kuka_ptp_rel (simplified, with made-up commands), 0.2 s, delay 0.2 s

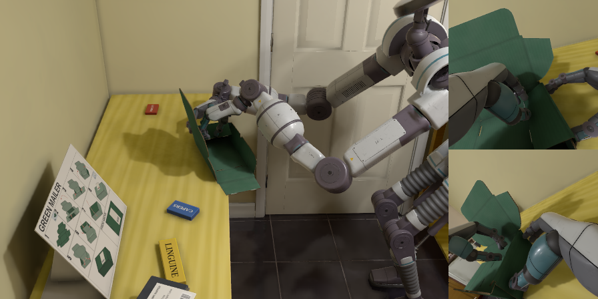R joints 69 17 -3 60 91 -75 0, 887 -160 850, -25 92 -29, 96 28 5, 100, tips 21 -2 153, 30 118 155, 6 119 154. L joints 80 11 -49 92 5 -87 72, 876 -67 879, 25 -19 -95, -92 -35 -17, 20, tips 21 -37 154, 30 -78 155, 6 -78 154. Torso joints 391. Base. Camera 835 1729 1902, 0 -85 -52, -100 1 -1

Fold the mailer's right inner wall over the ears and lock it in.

R: PTP_REL {A1 -0.06, A2 0.04, A3 0.03, A4 0.08, A5 0.03, A6 -0.03, A7 0.02}
R: GRIP(100.0)
L: PTP_REL {A1 -0.31, A2 -0.02, A3 0.21, A4 0.15, A5 0.22, A6 0.05, A7 0.14}
L: GRIP(21.5)
